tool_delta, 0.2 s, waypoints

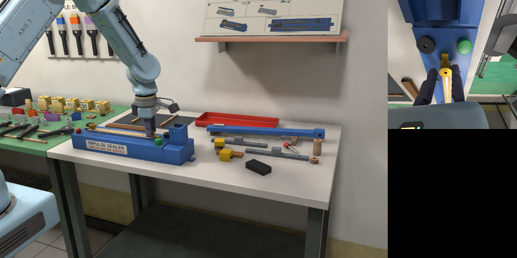R -156 374 985, 0 100 0, -19 0 -98, 30. Base. Camera 454, -2 35 94, 100 5 0

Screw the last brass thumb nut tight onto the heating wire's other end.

R499500500500500507487
